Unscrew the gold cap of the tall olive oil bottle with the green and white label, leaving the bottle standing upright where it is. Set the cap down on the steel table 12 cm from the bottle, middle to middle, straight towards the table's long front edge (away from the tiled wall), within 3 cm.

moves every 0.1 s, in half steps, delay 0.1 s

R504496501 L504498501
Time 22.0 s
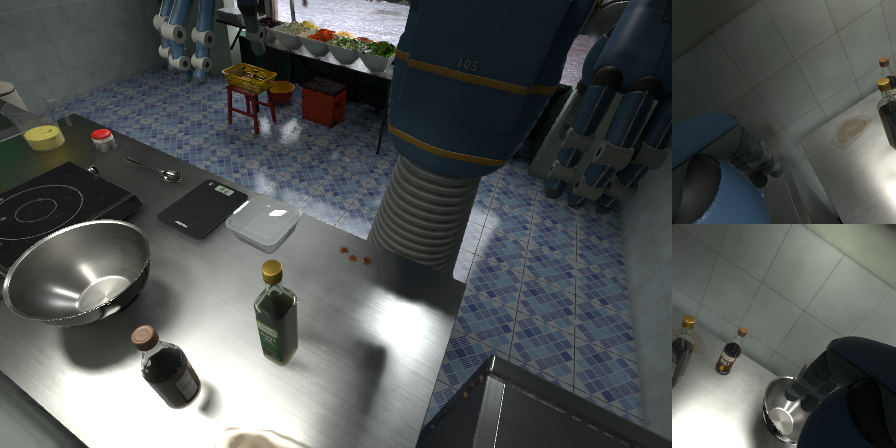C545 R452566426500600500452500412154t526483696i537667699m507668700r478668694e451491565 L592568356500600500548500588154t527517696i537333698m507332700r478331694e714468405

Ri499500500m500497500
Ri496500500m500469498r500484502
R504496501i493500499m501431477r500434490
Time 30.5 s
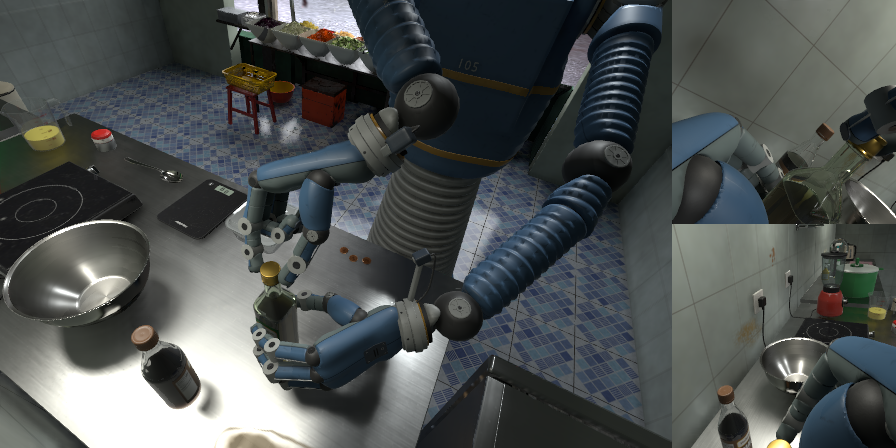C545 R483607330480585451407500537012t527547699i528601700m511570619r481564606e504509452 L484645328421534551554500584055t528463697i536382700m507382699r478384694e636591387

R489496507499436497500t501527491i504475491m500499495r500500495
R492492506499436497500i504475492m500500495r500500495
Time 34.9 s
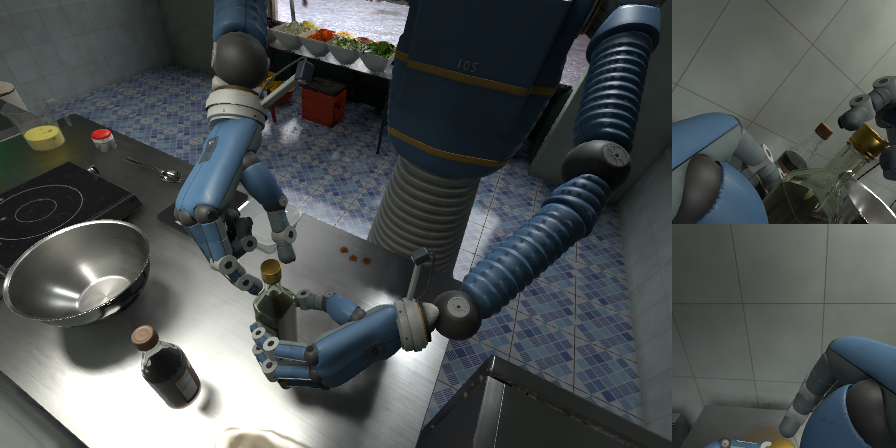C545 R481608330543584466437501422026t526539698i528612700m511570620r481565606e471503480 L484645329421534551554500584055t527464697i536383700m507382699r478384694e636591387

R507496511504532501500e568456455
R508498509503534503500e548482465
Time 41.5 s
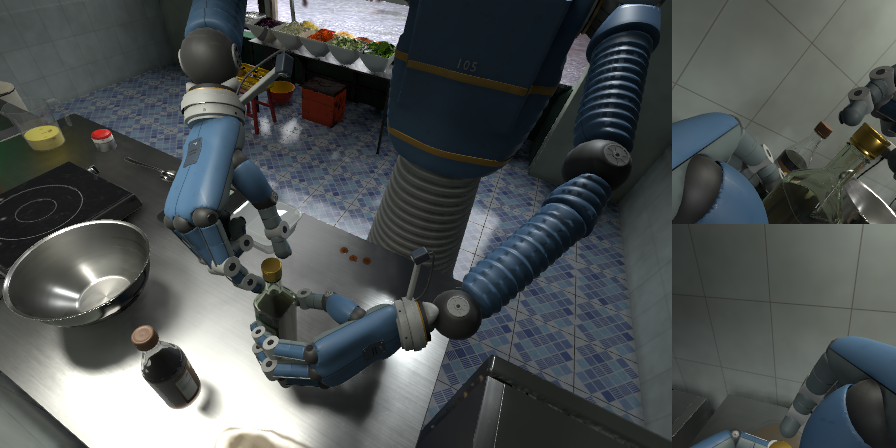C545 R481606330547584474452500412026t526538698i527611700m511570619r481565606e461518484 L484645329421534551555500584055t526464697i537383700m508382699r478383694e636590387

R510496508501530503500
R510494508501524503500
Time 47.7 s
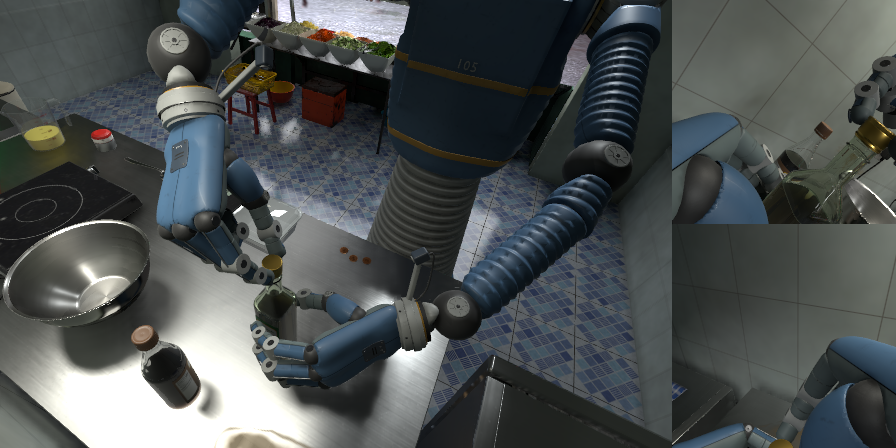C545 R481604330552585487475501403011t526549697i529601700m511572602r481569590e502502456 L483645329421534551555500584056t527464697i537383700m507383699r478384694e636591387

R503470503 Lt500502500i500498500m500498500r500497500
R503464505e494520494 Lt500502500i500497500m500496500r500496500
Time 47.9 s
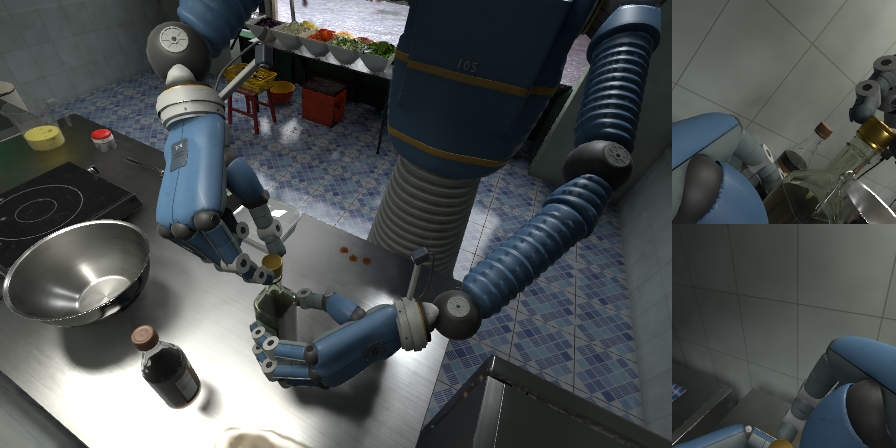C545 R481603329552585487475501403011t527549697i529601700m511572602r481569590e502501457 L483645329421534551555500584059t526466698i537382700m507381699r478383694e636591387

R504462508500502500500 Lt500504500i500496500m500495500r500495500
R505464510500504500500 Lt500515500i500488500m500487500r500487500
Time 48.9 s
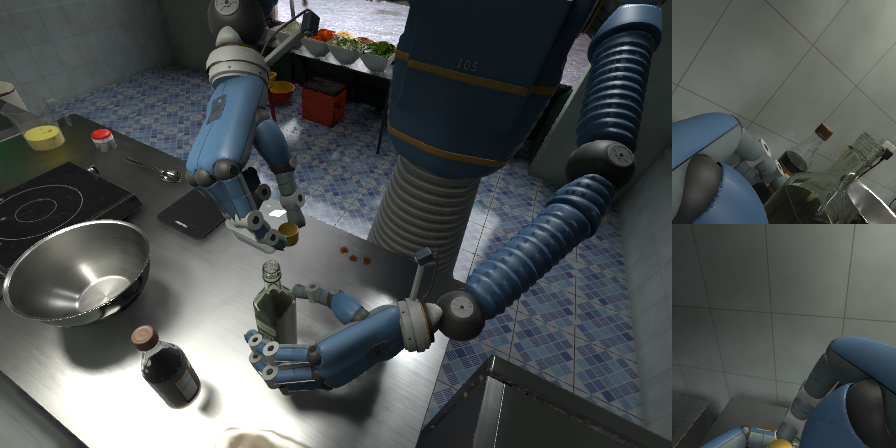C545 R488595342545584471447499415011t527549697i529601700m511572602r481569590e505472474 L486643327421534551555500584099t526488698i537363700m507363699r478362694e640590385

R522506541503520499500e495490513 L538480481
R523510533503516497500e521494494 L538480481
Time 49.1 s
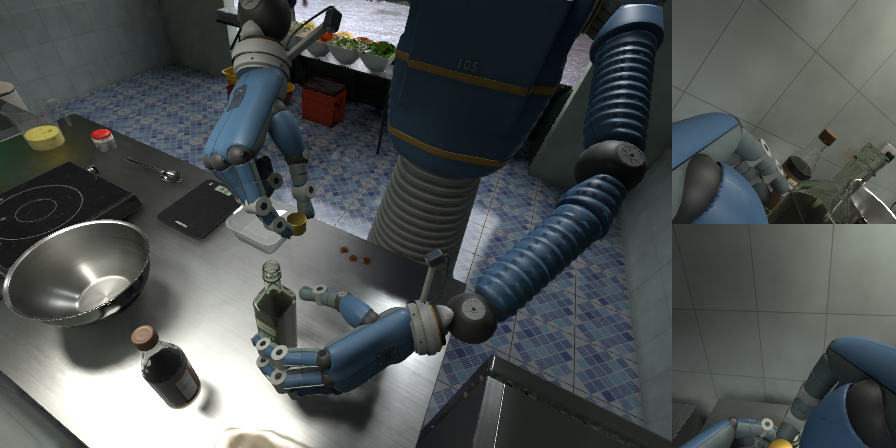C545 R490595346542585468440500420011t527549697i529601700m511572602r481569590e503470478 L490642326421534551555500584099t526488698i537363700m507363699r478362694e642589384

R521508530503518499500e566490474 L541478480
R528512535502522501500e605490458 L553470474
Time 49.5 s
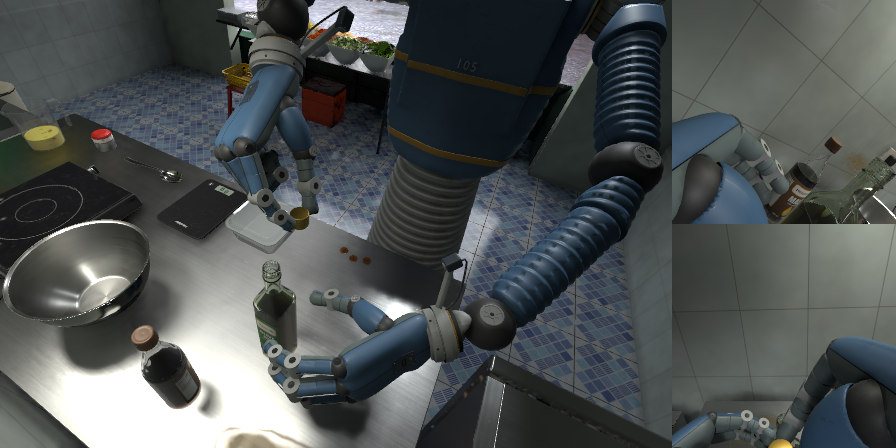C545 R492596350539584463431500428011t527549697i529601700m511572602r481569590e523465472 L496639321421534551554500584099t526488698i537363700m507363699r478362694e650587381

R528534537502538501500e631524450 L581446456
R523544533502542501500e627536450 L579442453
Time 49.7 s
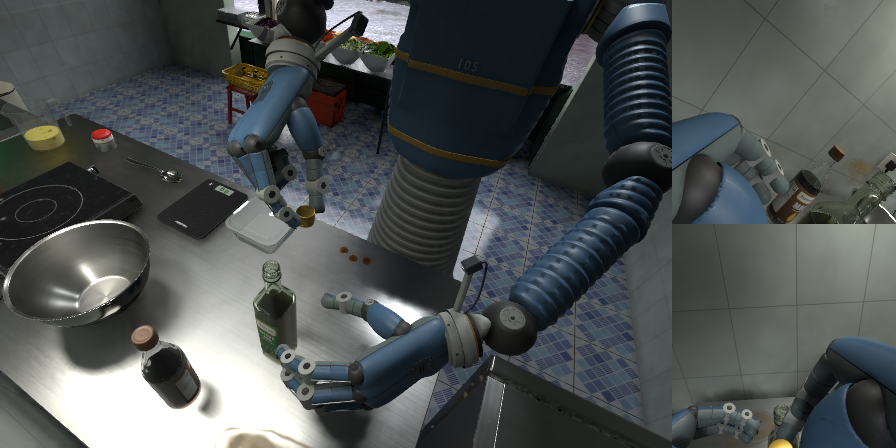C545 R494598353535584459424500435011t527549697i529601700m511572602r481569590e535465469 L502636318421534551554500584099t526488698i537363700m507363699r478362694e655585378

R516546527503538499500 L567448459
R513542519502532501500e570542461 L549458472
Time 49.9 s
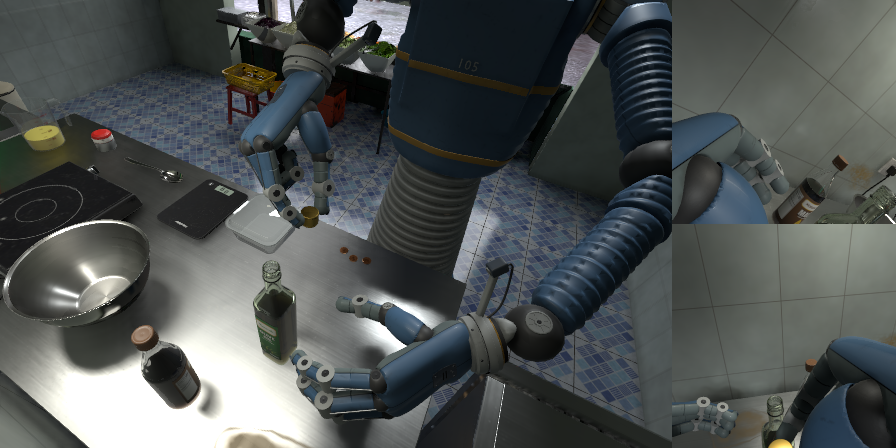C545 R496603356529584455415500447011t527549697i529601700m511572602r481569590e547468466 L510630312421534551554500584099t526488698i537363700m507363699r478362694e660582376

R509538511503524499500e536538468 L535468484
R507538511503522499500e511532474 L527470490
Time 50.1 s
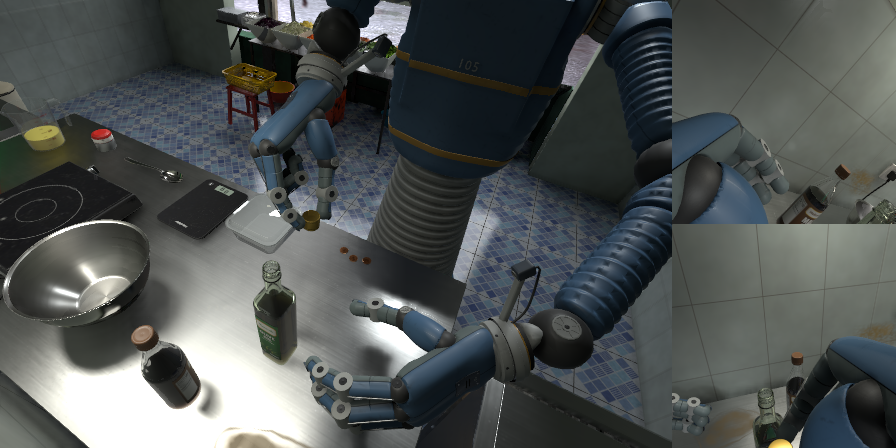C545 R496605356526585453412500452011t527549697i529601700m511572602r481569590e552470464 L513629310421534551554500584099t526488698i537363700m507363699r478362694e662580375

R506536508500522500500e493530477 L523472489
R508538509500522500500e485528476 L520478490
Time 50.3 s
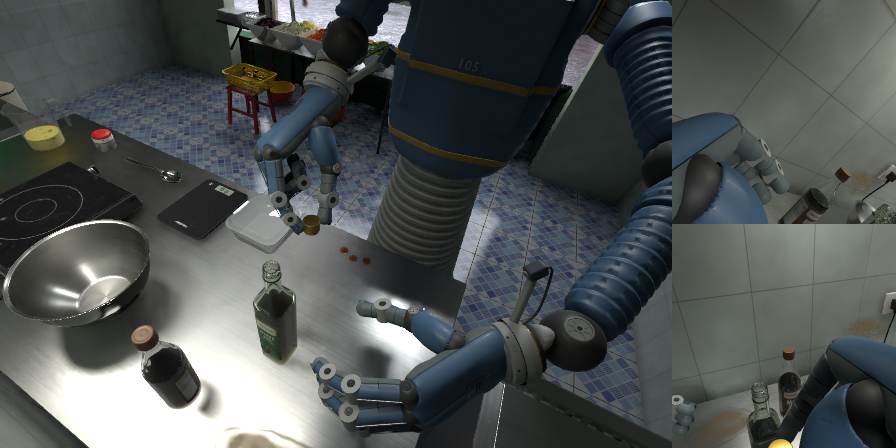C545 R496608357523585452410500457011t527549697i529601700m511572602r481569590e553471463 L515626309421534551554500584099t526488698i537363700m507363699r478362694e664579375

R506538506500522500500e483532475 L517482493
R504540506500522500500e482534473 L516484495
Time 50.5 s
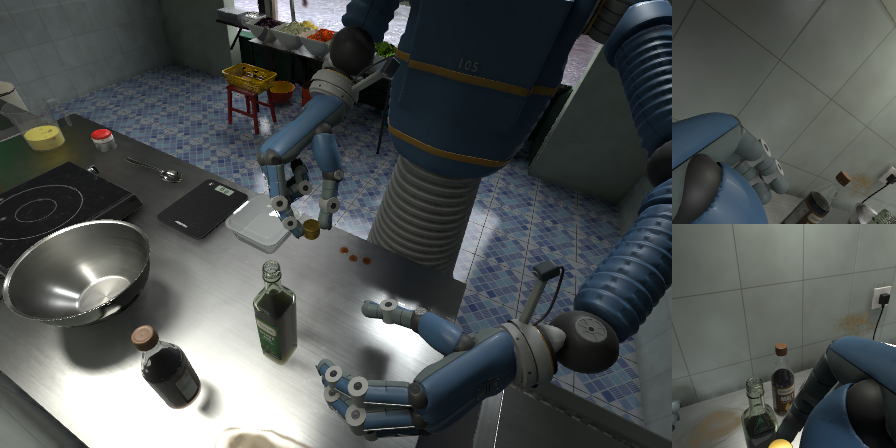C545 R497612357520585450407500463011t527549697i529601700m511572602r481569590e552472462 L517625308421534551554500584099t526488698i537363700m507363699r478362694e665578374

R503540503500522500500e482538471 L514486496
R503546505501524498500e483542469 L509488499
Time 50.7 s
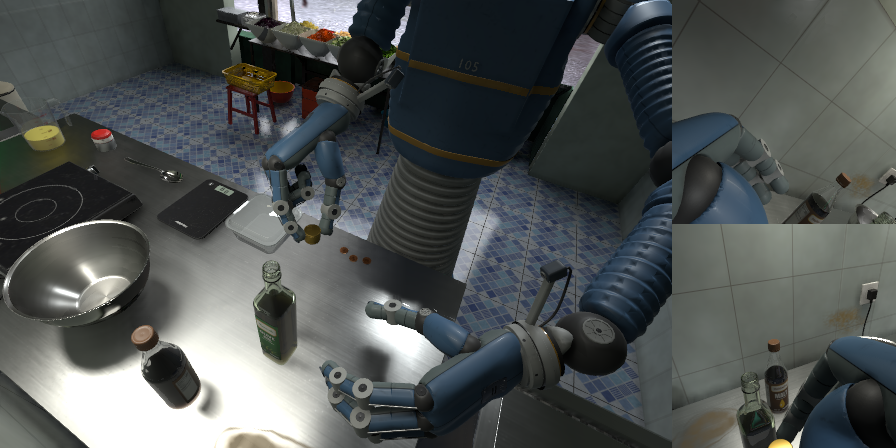C545 R497615357517584449405500469011t527549697i529601700m511572602r481569590e551474460 L518624307421534551554500584099t526488698i537363700m507363699r478362694e665578374

R503550505501526498500e484548465
R502556507501530498500e488556462
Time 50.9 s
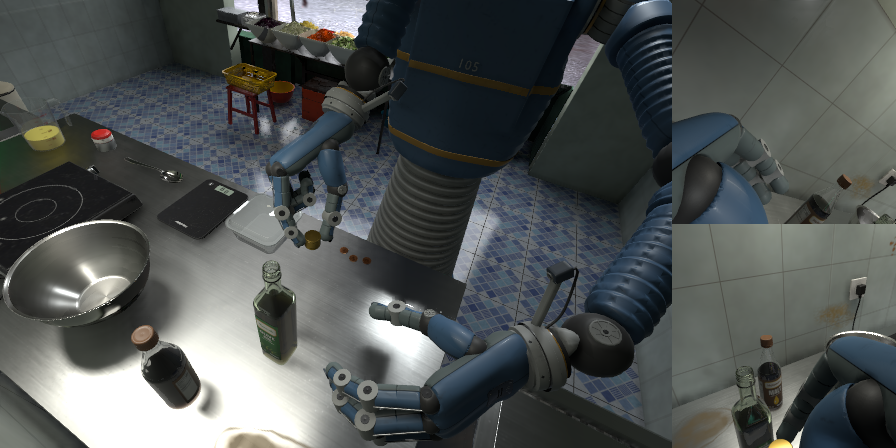C545 R497619357513584448403500476011t527549697i529601700m511572602r481569590e550476459 L519624307421534551554500584099t526488698i537363700m507363699r478362694e666578374

R503568505500536500500e488568456
R504582506500542500500e479584449
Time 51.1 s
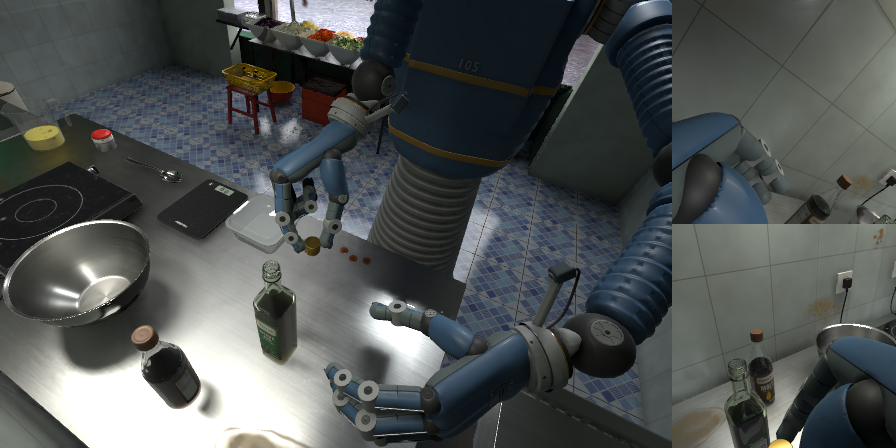C545 R497623357509584447401501484011t527549697i529601700m511572602r481569590e548480456 L519623307421534551555500584099t526488698i537363700m507363699r478362694e666578374

R506600506500546500500t503519495e452602443
R508614507502548501500e418620443
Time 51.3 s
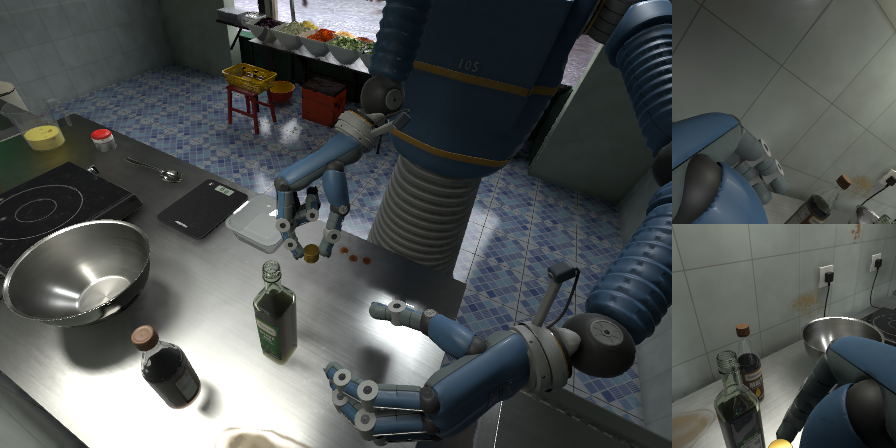C545 R497630357503584446400501496011t527549697i529601700m511572602r481569590e547486452 L519623307421534551554500584099t526488698i537363700m507363699r478362694e666578374

R504626508502544501500e390642444
R502632507500538500500e379660451
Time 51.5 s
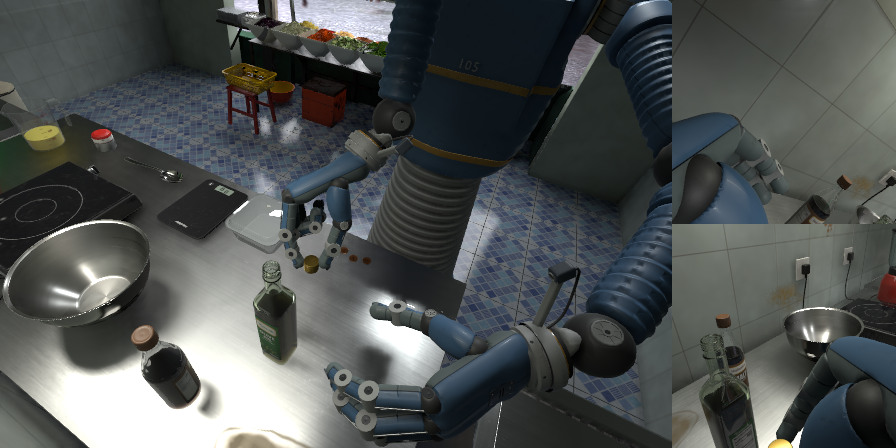C545 R498640357495585447400500510011t527549698i529601700m511572602r481569590e539496448 L519623306421534551554500584099t526488698i537363700m507363699r478362694e666578374

R499630508498526499500e379664463
R498622506e383662477
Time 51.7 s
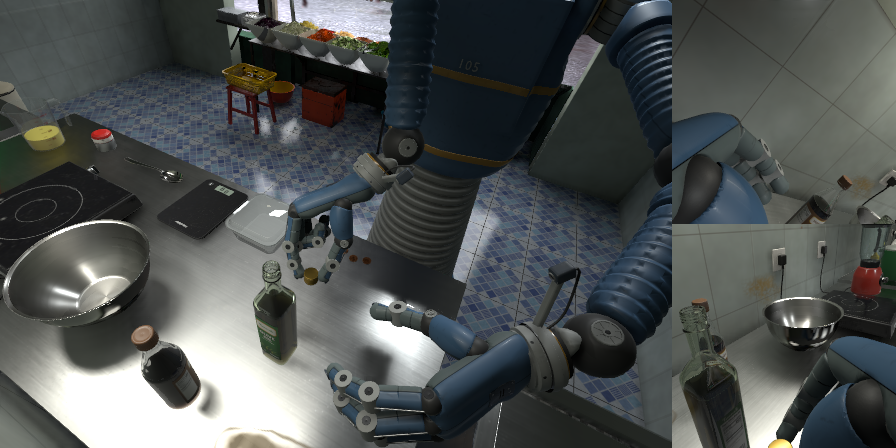C545 R497651357489585449402499521011t527549698i529601700m511572602r481569590e530508445 L519624306421534551554500584099t526488698i537363700m507363699r478362694e666578374

R498602506e403642488
R497584503e437614493
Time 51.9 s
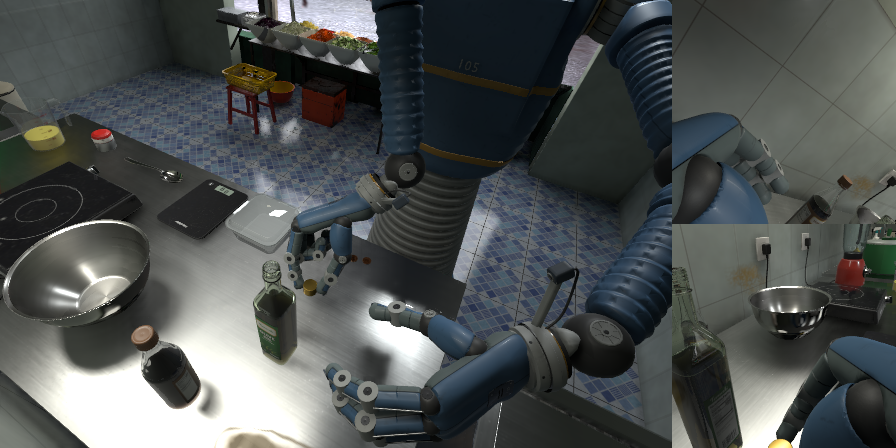C545 R497661357486585450403499525011t527549698i529601700m511572602r481569590e522519443 L519624306421534551554500584099t526488698i537363700m507363699r478362694e666577374

R497560503 L502494507
R499540504
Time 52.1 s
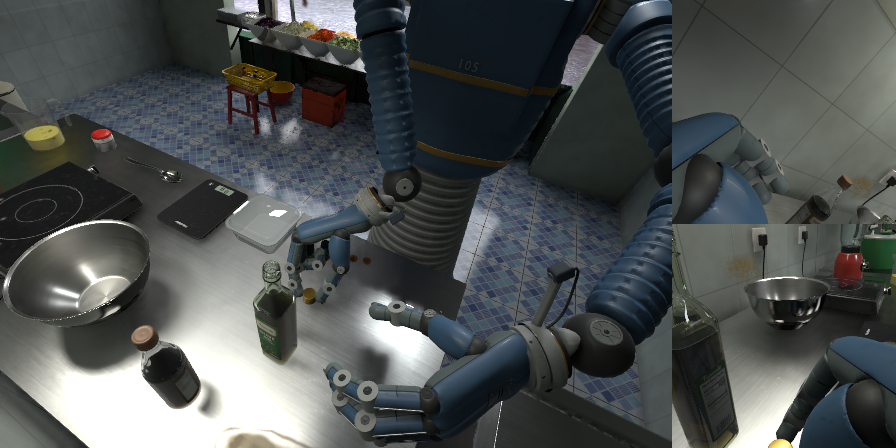C545 R497669357486585449403499525011t527549698i529601700m511572602r481569590e519526443 L519623307421534551554500584099t526488698i537363700m507363699r478362694e666577374

R501520503
R499506502
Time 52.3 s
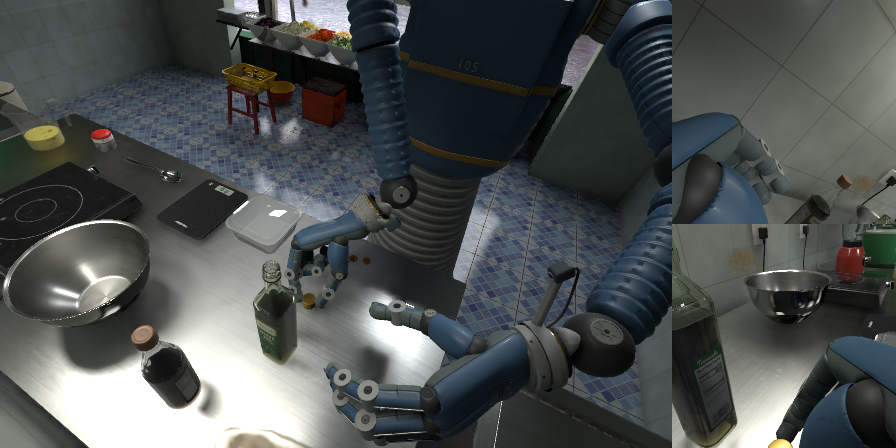C545 R497672358487585449403500524011t527549698i529601700m511572602r481569590e518528443 L519623307421534551554500584099t526488698i537363700m507363699r478362694e666577374

hold
hold
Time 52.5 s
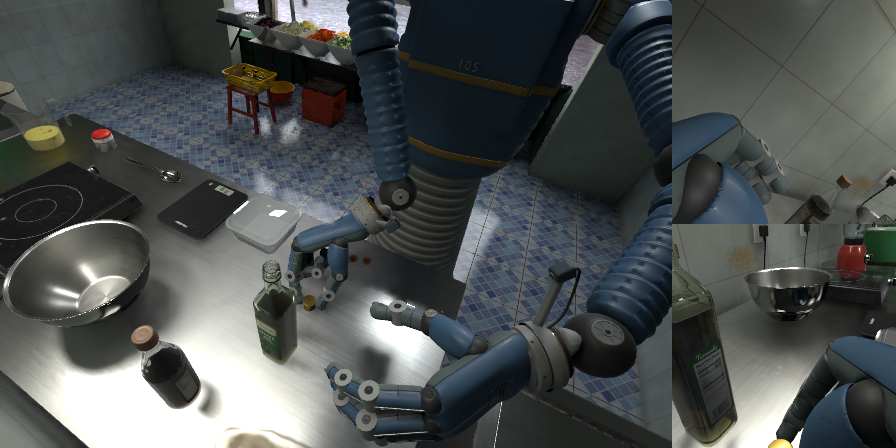C545 R497673357487585448403500524011t527549698i529601700m511572602r481569590e518529443 L519623307421534551555500584099t526488698i537363700m507363699r478362694e666578374

hold
hold
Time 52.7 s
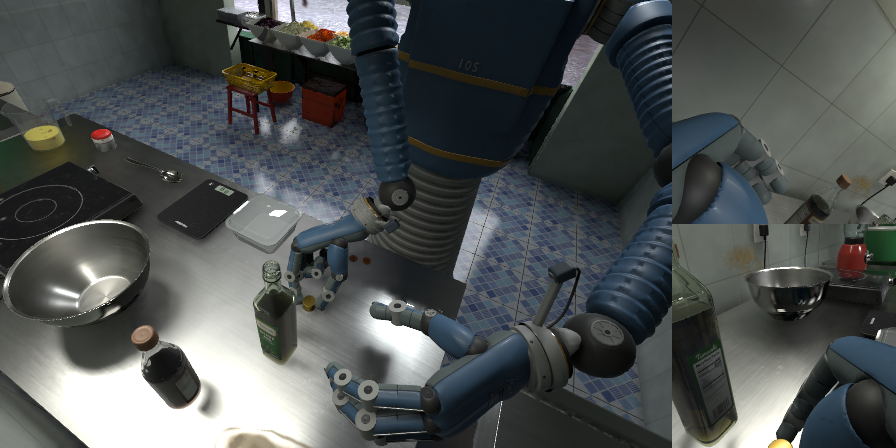C545 R497673357487585448403500524011t527549698i529601700m511572602r481569590e518529443 L519623307421534551555500584099t526488698i537363700m507363699r478362694e666578374

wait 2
R501496503
hold
R501496503
hold
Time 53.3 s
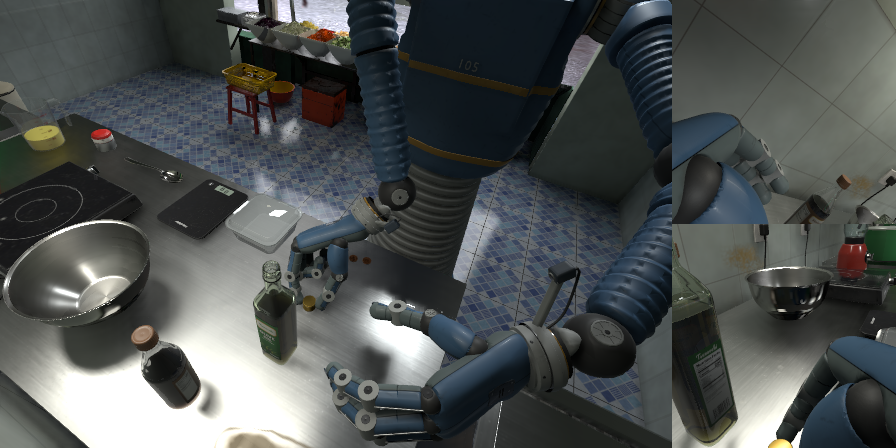C545 R497673357487585448403500524011t527549698i529601700m511572602r481569590e518529443 L519623307421534551555500584099t526488698i537363700m507363699r478362694e666578374

hold
R499502504
R498506506t502514496i502486496
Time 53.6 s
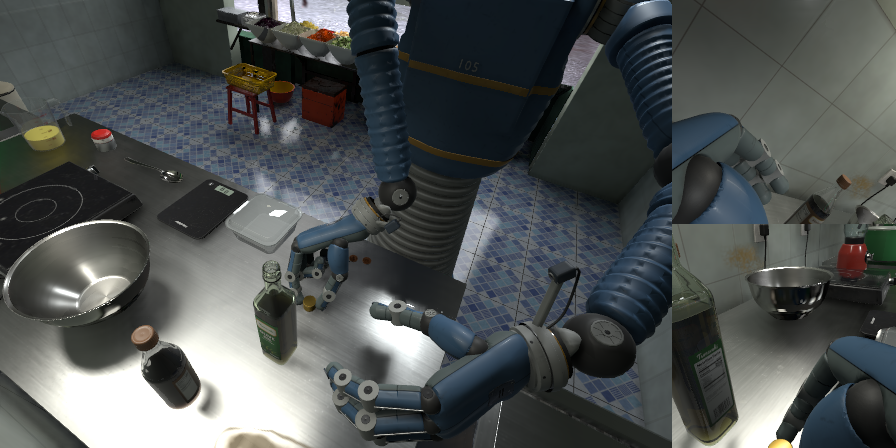C545 R497673357487585448403500524011t527549698i529601700m511572602r481569590e518529443 L519623307421534551555500584099t526488698i537363700m507363699r478362694e666578374

Rt501505499i501495499
R498502506t500499500i500501500
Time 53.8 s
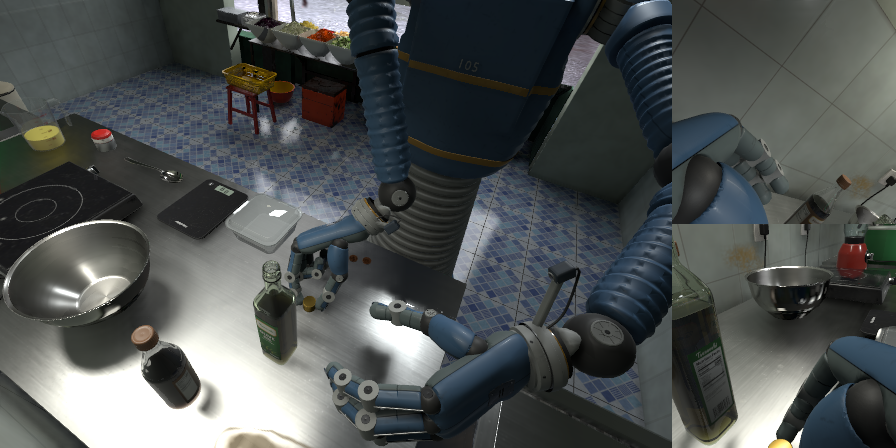C545 R497674357487585448403500524012t528549698i529601700m511572602r481569590e518530443 L519623307421534551555500584099t526488698i537363700m507363699r478362694e666578374

Rt500498500i500502500
Rt500497500i500503500
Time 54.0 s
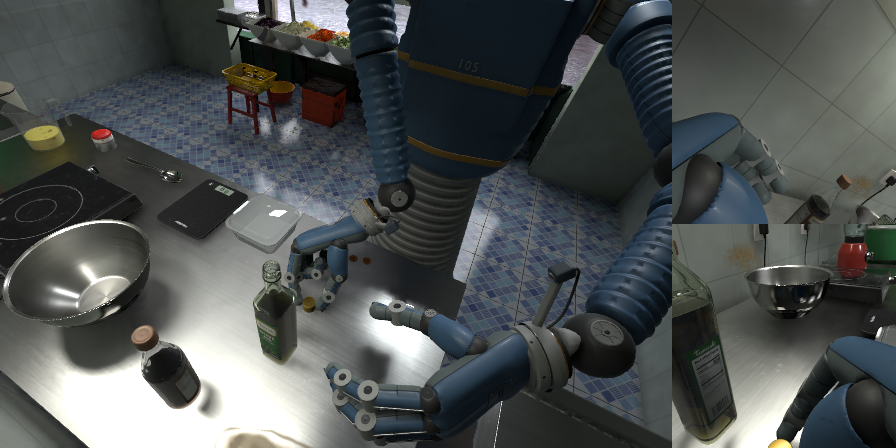C545 R497674358487585448403500524015t527547698i529603700m511572602r481569590e518530443 L519623307421534551555500584099t526488698i537363700m507363699r478362694e666578374

Rt500496500i499504500
Rt500494500i499506500m500498508r500497507
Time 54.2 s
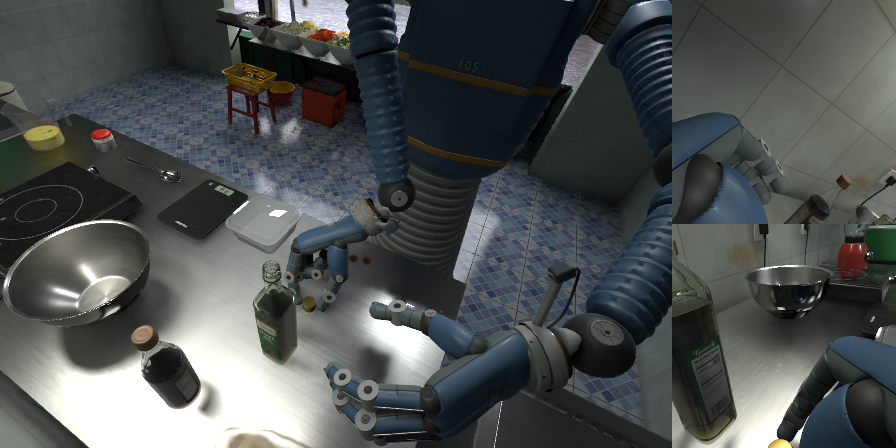C545 R497674358487585448403500524017t527545698i529605700m511572602r481569590e518530443 L519623307421534551555500584099t526488698i537363700m507363699r478362694e666578374

Rt499495500i499504500m499499509r500495510
Rm499500509r500497512
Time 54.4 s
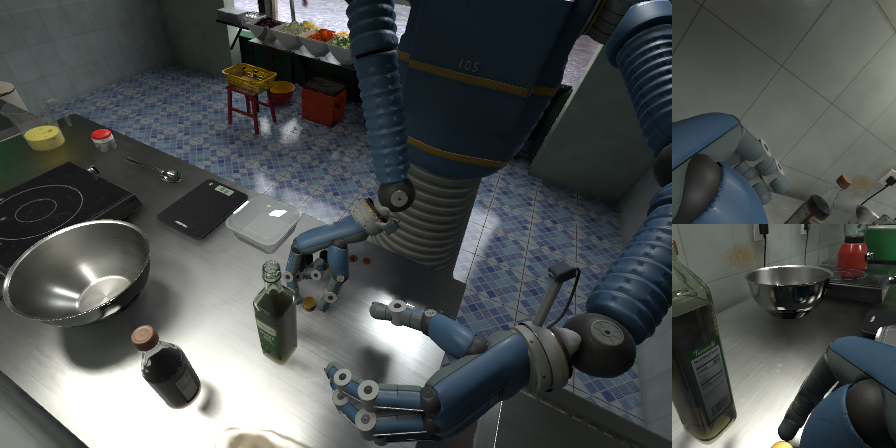C545 R497674358487585448403500524022t527541698i528609700m511570608r482566596e518530443 L519623307421534551555500584099t526488698i537363700m507363699r478362694e666578374

Rm500501506r500499509
Rt500499500i500501500m500502505r500500506
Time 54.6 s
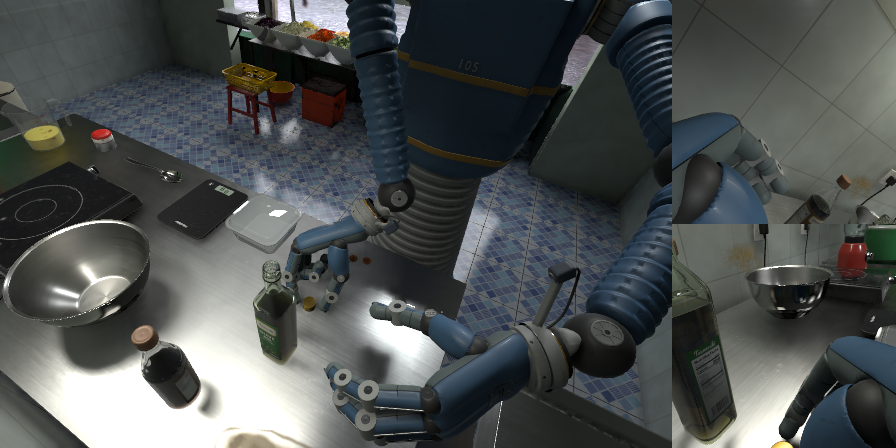C545 R497674357487585448403500524024t527541698i528609700m511571612r481565603e518530443 L519623307421534551555500584099t526488698i537363700m507363699r478362694e666578374

R499494504m500500504
R499488504t500496500i499504500m500500503r500500502
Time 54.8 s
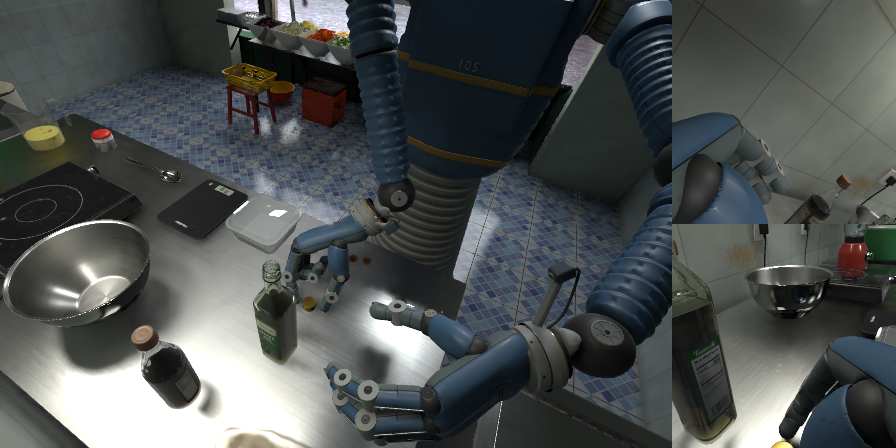C545 R497674358487585448403500524025t527540698i528610700m511572615r481565605e518530443 L519623307421534551555500584099t526488698i537363700m507363699r478362694e666578374

R499478504t500495500i499504500m500500503
R501464504m500500503
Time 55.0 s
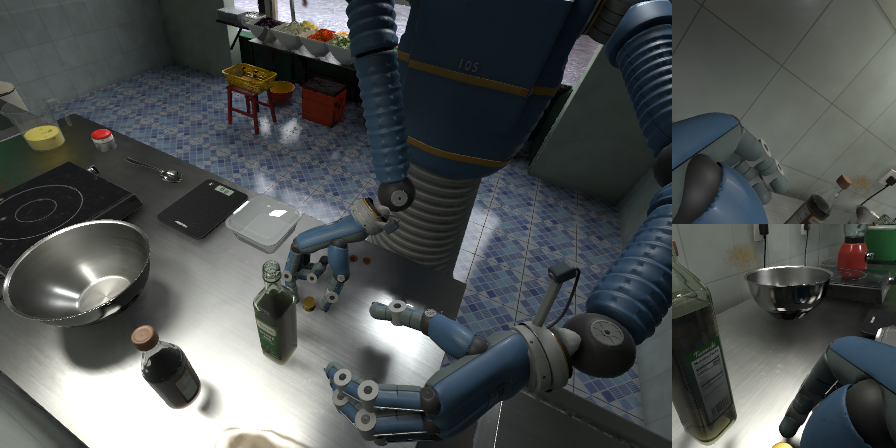C545 R497673358487585448403500524029t526537698i527613700m511571617r481565606e518529443 L519623307421534551555500584099t526488698i537363700m507363699r478362694e666578374

R502442507
R502420513m500499502
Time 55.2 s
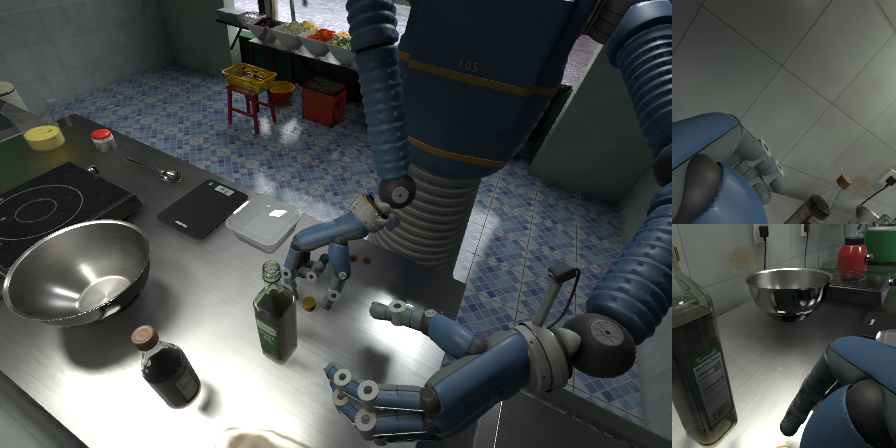C545 R497669358487585448403500524031t526536698i527614700m511571618r481565606e518525443 L519624307421534551555500584099t526488698i537363700m507363699r478362694e666578374

R505400529
R509390549
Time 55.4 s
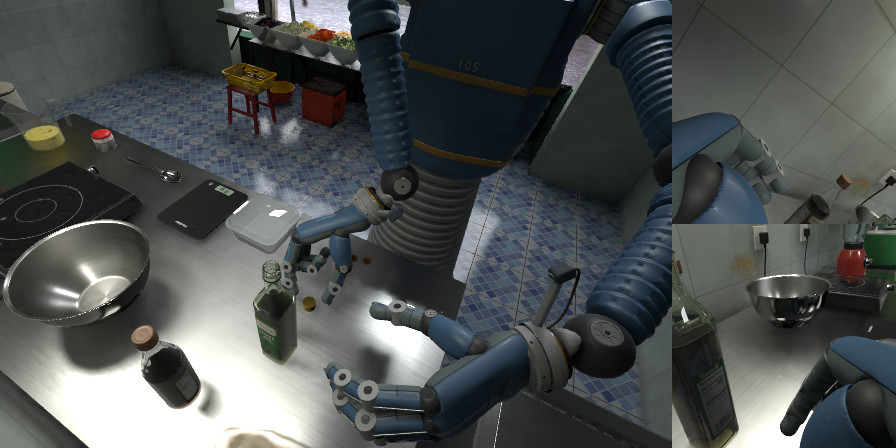C545 R497662359487584448403500524031t526535698i527614700m511571619r481565607e517519445 L519623307421534551555500584099t526488698i537363700m507363699r478362694e666578374

R514394560
R513406561
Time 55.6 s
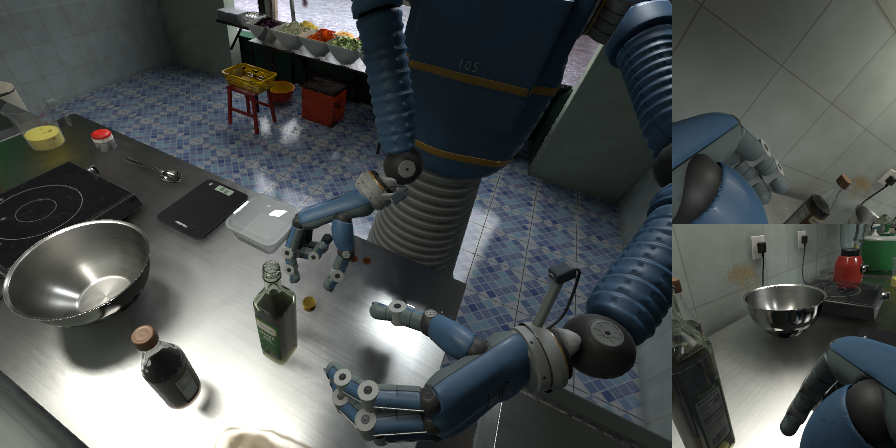C545 R498653364487584448403500524031t526535698i527614700m511570620r481565607e516509448 L519623307421534552555500584099t526488698i537363700m507363699r478362694e666578374

R512428551
R507446541
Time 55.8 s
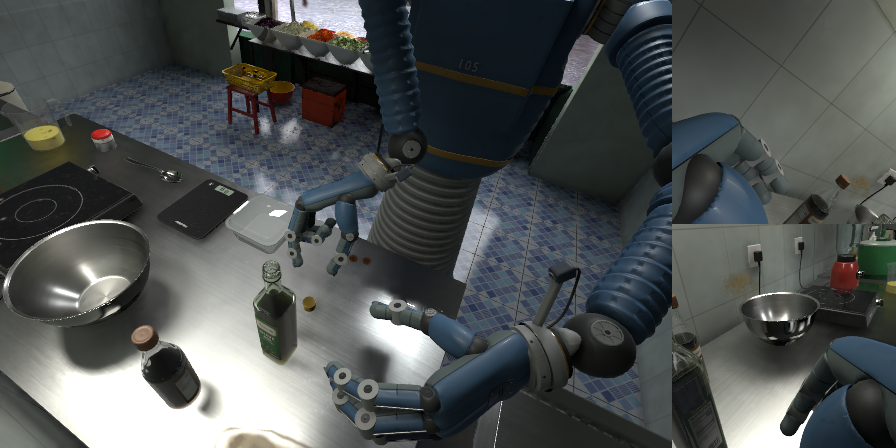C545 R500646368488584448403500524031t526535698i527614700m511570620r481565607e516502450 L519623307421534552555500584099t526488698i537363700m507363699r478362694e666578374

R504468525
hold
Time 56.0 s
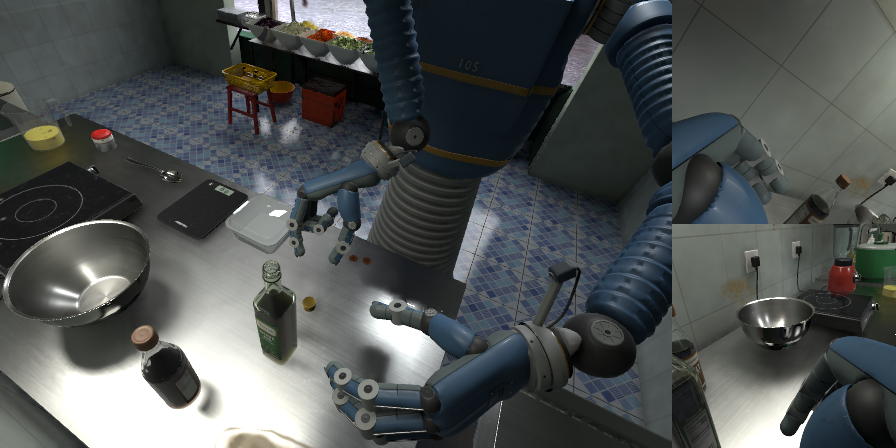C545 R500643370487584448403500524031t526535698i527614700m511570620r481565607e516499452 L519623307421534551555500584099t526488698i537363700m507363699r478362694e666578374

hold
hold
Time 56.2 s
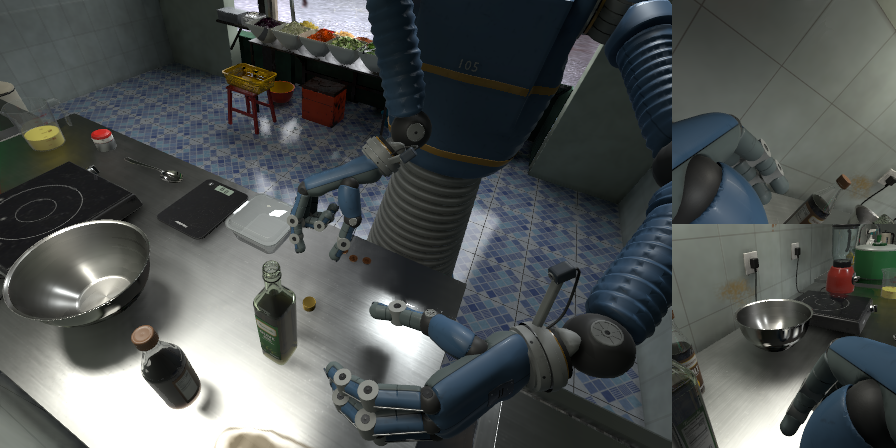C545 R500643371487585448403500524031t526535698i527614700m511570620r481565607e516498452 L519624307421534551555500584099t526488698i537363700m507363699r478362694e666578374

hold
hold
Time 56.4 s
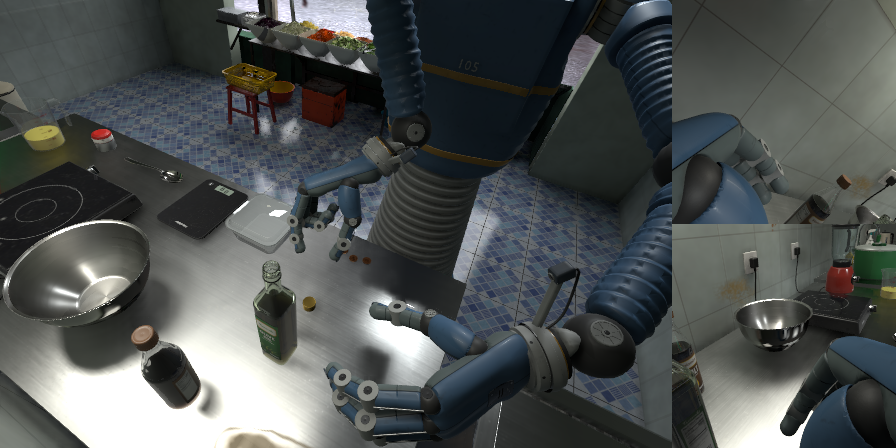C545 R500643371487585448403500524031t526535698i527614700m511570620r481565607e516498452 L519624307421534551555500584099t526488698i537363700m507363699r478362694e666578374

hold
hold
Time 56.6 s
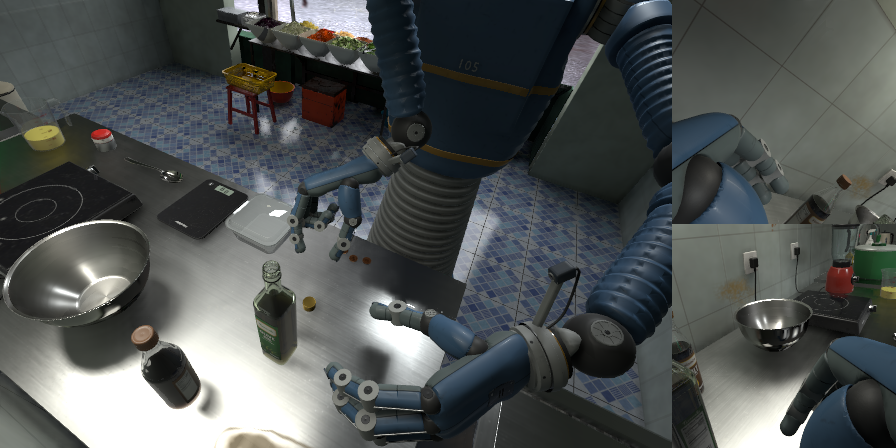C545 R500643371487585448403500524031t526535698i527614700m511570620r481565607e516498452 L519623307421534551555500584099t526488698i537363700m507363699r478362694e666578374

hold
hold
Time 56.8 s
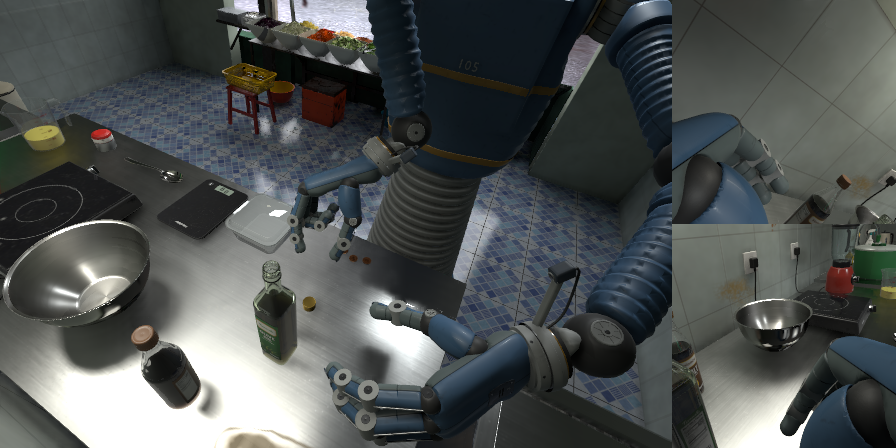C545 R500643371487585448403500524031t526535698i527614700m511570620r481565607e516498452 L519623307421534551555500584099t526488698i537363700m507363699r478362694e666578374

hold
hold
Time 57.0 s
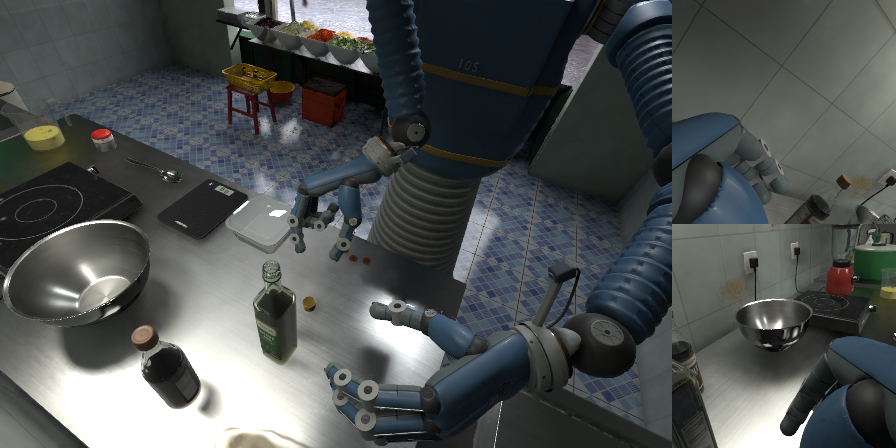C545 R500643371487585448403500524031t526535698i527614700m511570620r481565607e516498452 L519623307421534551555500584099t526488698i537363700m507363699r478362694e666578374

hold
hold
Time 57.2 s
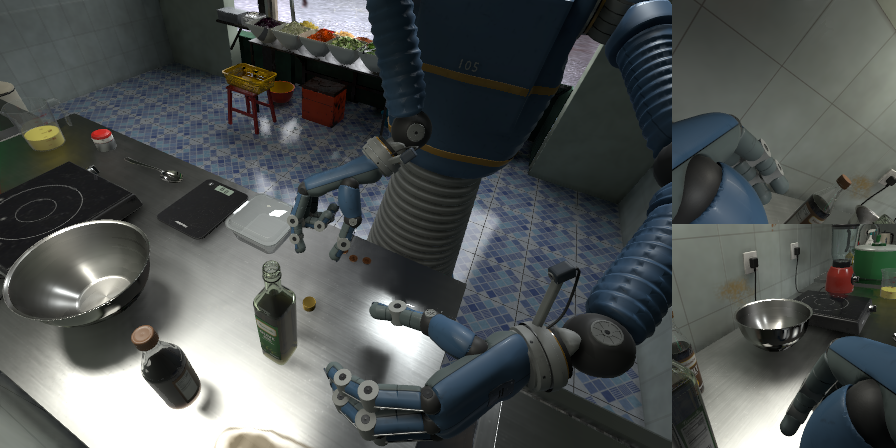C545 R500643371487585448403500524031t526535698i527614700m511570620r481565607e516498452 L519623307421534551555500584099t526488698i537363700m507363699r478362694e666578374

done
